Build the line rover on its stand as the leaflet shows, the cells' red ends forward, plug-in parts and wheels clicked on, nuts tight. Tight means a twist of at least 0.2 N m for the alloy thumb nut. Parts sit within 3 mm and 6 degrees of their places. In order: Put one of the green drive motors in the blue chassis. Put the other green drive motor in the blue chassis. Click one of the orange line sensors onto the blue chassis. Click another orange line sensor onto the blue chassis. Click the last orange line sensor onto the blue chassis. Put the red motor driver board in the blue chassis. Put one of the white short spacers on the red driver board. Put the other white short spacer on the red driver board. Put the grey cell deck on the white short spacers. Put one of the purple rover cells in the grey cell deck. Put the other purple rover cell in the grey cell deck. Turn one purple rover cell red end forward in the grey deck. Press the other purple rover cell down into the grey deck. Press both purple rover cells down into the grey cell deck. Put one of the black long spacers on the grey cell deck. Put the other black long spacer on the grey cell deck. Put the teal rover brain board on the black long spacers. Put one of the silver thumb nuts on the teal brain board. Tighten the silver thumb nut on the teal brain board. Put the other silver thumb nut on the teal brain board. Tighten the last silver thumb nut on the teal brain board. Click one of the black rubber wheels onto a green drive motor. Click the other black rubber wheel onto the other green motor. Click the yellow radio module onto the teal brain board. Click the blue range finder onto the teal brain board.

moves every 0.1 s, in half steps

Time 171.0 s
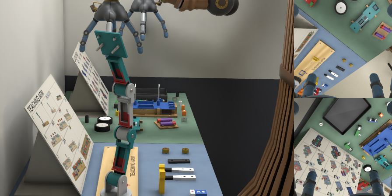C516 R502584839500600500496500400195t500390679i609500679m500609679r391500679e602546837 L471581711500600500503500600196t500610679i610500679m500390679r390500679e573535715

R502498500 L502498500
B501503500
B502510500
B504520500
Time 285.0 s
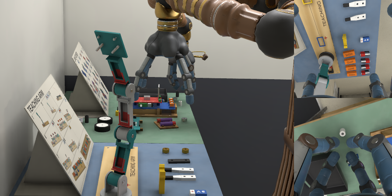C516 R547641809500600500412500452026t500477679i523500679m500523679r477500679e513519725 L518593603500600500580500560196t500610679i610500679m500390679r390500679e577538519

R507528507
R505516503e497506507
Re500498502
hold
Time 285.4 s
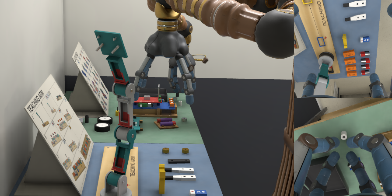C516 R548644809500600500412500452026t500477679i523500679m500523679r477500679e512522727 L518593603500600500580500560196t500610679i610500679m500390679r390500679e577538519

hold
hold
hold
R500518502
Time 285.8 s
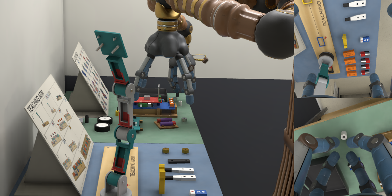C516 R547644809500600500412500452026t500477679i523500679m500523679r477500679e512522727 L518593603500600500580500560196t500610679i610500679m500390679r390500679e577538519

R502534500
R502544500
R502546500e498534509
R502542502e496526511
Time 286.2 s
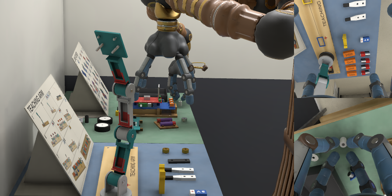C516 R547654809500600500412500452026t500477679i523500679m500523679r477500679e511529728 L518593603500600500580500560196t500610679i610500679m500390679r390500679e577538519

R502532502e499522506
R502526502
R502520500
R500508502
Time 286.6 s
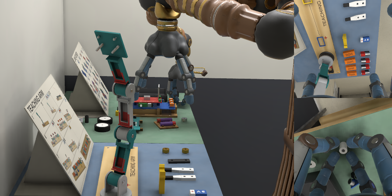C516 R547659809500600500412500452026t500477679i523500679m500523679r477500679e511534729 L518593603500600500580500560196t500610679i610500679m500390679r390500679e577538519

hold
hold
Rt500503500i497500500m500497500r504500500
Rt500506500i495500500m500494500r506500500
Ri495500500r506500500
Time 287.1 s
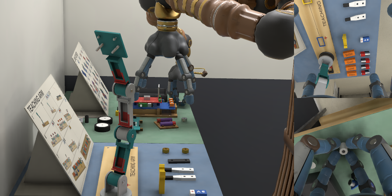C516 R547660809500600500412500452018t500481679i520500679m500519679r480500680e511534729 L518593603500600500580500560196t500610679i610500679m500390679r390500679e577538519

Rt500506499i494500499m500494499r507500499
Rt500506499i494500499m500494499r507500499
Rt500503500i495500500m500499500r506500500
Rt500503498i496500497m500495497r505500497
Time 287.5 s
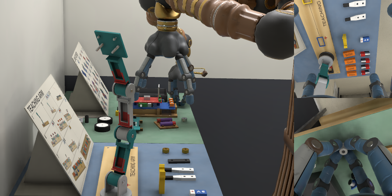C516 R547659809500600500412500452012t500485680i517500680m500517680r485500681e511534729 L518593603500600500580500560196t500610679i610500679m500390679r390500679e577538519

Rt500508495i487500492m500486492r513500492
Rt500514491i480500487m500478487r520500486
Rt500514491i479500487m499478486r521500486
Ri479501487m499479487
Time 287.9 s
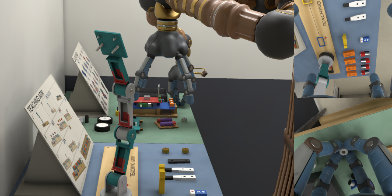C516 R547660809500600500412500452009t500486678i515499678m501515678r487501678e511534729 L518593603500600500580500560196t500610679i610500679m500390679r390500679e577538519

Rm498479487
Rr519499488
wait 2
R502480502
R500458500
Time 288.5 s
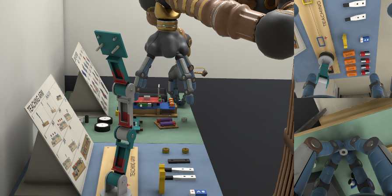C516 R547658809500600500412500452009t500486678i515499678m501515678r487500678e511533729 L518593603500600500580500560196t500610679i610500679m500390679r390500679e577538519

R494442489498498500500e506450478
R485434478500494500500e512436467
R469430459500490500500i479503487r519498488
R456428442500484500500
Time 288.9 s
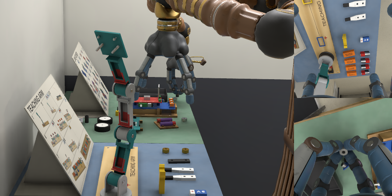C516 R543644804499600500414500449009t500486678i515499678m501515678r487500678e514520720 L518593603500600500580500560196t500610679i610500679m500390679r390500679e577538519

R447432429500480500500
R442436426500480500500e550432406
R442438426498480498500
R445442430498480498500e555464407
